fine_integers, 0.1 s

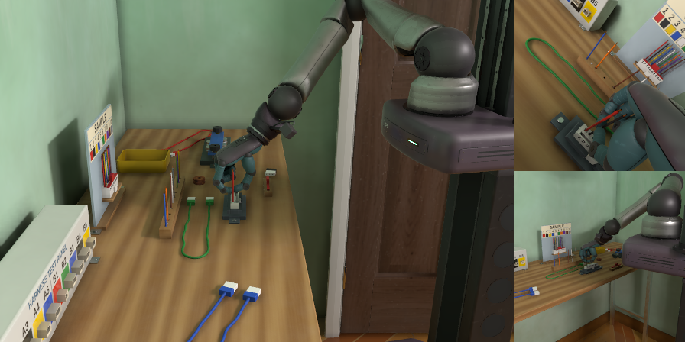R 469 -127 48, 9 3 -100, 99 9 9, 0, tips 18 37 105, 19 51 107, 6 45 62, -10 42 56, -22 42 51. Base. Camera 689 1033 548, -22 -91 -35, -97 23 1
46938,-12726,4764,20822,22921,1300,0,1757,3742,10461,1940,5101,10684,635,4529,6233,-1047,4246,5601,-2192,4159,5124,0,0,0

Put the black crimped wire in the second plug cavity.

46899,-12740,4497,20860,22929,1259,49,1757,3542,10461,1941,5301,10684,632,4480,6257,-1069,4272,5565,-2125,4078,5147,-15,18,0
